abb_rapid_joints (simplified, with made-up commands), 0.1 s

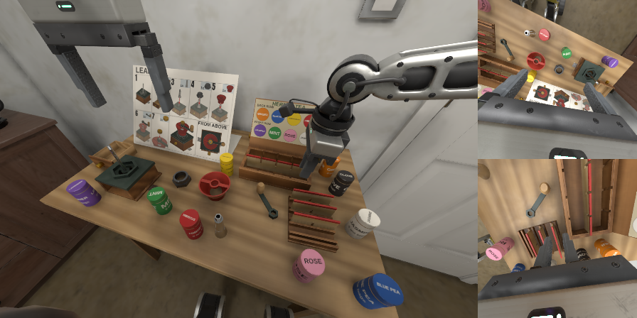R joints 118 34 -115 108 -70 72 -17, 415 -109 129, 2 6 -100, 99 -12 1, 22. L joints -18 136 46 110 138 -91 46, 340 218 312, 0 0 -100, 0 100 0, 110. Torso joints 337. Base. Head 9 43. Camera 122 12 415, 72 11 -68, 15 -99 0
T_ROB_R: MoveAbsJ [117.6,33.7,-114.9,107.6,-69.7,71.7,-16.8], v10, fine, tool0;
T_ROB_R: g_MoveTo 21.5;
T_ROB_L: MoveAbsJ [-17.6,136.5,46.0,109.6,137.7,-90.8,46.3], v10, fine, tool0;
T_ROB_L: g_MoveTo 110.0;
Set_torso [336.9];
Set_base [0.0,0.0,0.0];
Set_head [8.6,43.0];

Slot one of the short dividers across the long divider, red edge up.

T_ROB_R: MoveAbsJ [120.8,40.5,-116.0,119.5,-71.5,73.4,-13.3], v500, fine, tool0;
Set_base [-0.3,0.0,0.0];
Set_head [8.7,42.9];
